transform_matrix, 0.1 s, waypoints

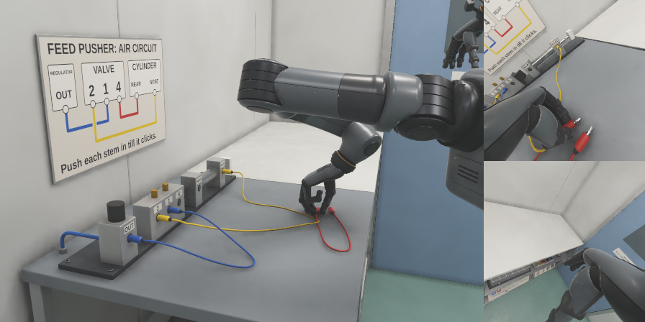R 534 -152 379, 0 0 -100, 100 0 0, 96, tips 17 -13 122, 29 106 124, 6 107 125, -18 107 121. L 389 303 16, 0 -2 -100, -40 -92 2, 6, tips 16 -34 123, 24 -57 124, 6 -57 124, -13 -40 62. Base. Camera -625 645 430, 96 -13 -26, -13 -99 0
right matrix: -0.001 1.000 0.000 0.534 1.000 0.001 0.001 -0.152 0.001 0.000 -1.000 0.379; gripper: 0.096; thumb: 0.017 -0.013 0.122; index: 0.029 0.106 0.124; middle: 0.006 0.107 0.125; ring: -0.018 0.107 0.121
left matrix: 0.916 -0.401 -0.001 0.389 -0.401 -0.916 -0.022 0.303 0.008 0.021 -1.000 0.016; gripper: 0.006; thumb: 0.016 -0.034 0.123; index: 0.024 -0.057 0.124; middle: 0.006 -0.057 0.124; ring: -0.013 -0.040 0.062
base: 0.000 0.000 0.000

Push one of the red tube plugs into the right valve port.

right matrix: -0.001 1.000 0.000 0.536 1.000 0.001 0.000 -0.150 0.000 0.000 -1.000 0.379
left matrix: 0.920 -0.393 -0.014 0.389 -0.393 -0.919 -0.024 0.305 -0.003 0.027 -1.000 0.012; gripper: 0.000; thumb: 0.019 -0.058 0.114; index: 0.023 -0.047 0.120; middle: 0.006 -0.047 0.120; ring: -0.013 -0.040 0.060
base: 0.000 0.000 -0.001
